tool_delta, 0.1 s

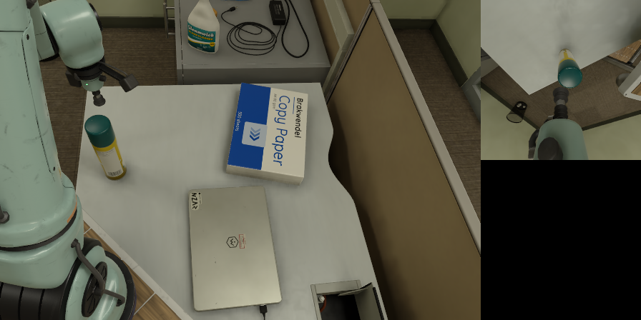R -233 641 501, 0 100 0, -17 0 -99, 40. Camera 921, 9 86 50, 99 -10 0

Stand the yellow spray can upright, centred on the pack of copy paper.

R496498501500500500500
